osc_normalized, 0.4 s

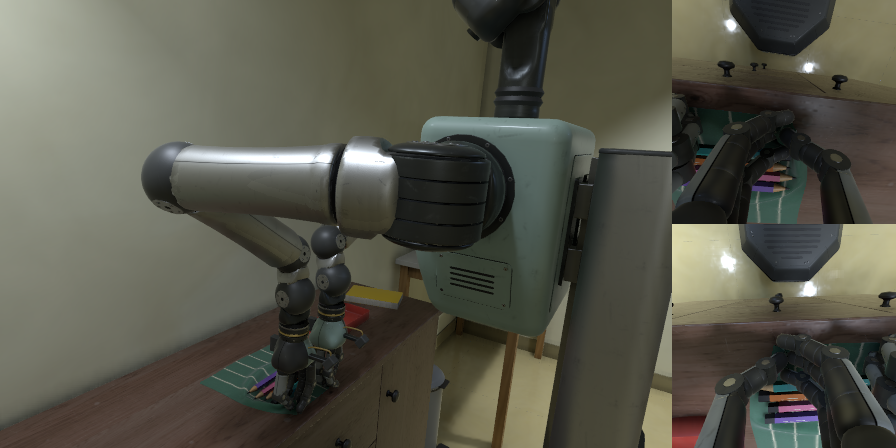R 396 -56 817, -1 2 -100, -6 100 2, 0, tips 0 -5 141, 23 1 143, 0 11 146, -23 1 143. L 398 66 819, 1 -1 -100, -6 100 -1, 0, tips 0 4 142, 23 1 143, 0 -12 147, -23 2 142. Base. Camera -110 682 1359, 55 -81 -21, -82 -57 5

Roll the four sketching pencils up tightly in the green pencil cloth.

[0.021, -0.002, 0.085, 0.000, 0.000, 0.000, 0.99, 0.000, 0.008, 0.002, 0.000, -0.006, 0.002, 0.000, 0.000, 0.000, 0.000, -0.007, -0.004, 0.022, -0.002, 0.086, 0.000, 0.000, 0.000, 1.00, 0.000, 0.000, 0.000, 0.000, 0.000, 0.000, 0.000, 0.000, 0.000, 0.000, 0.000, 0.000, 0.000, 0.000, 0.000]
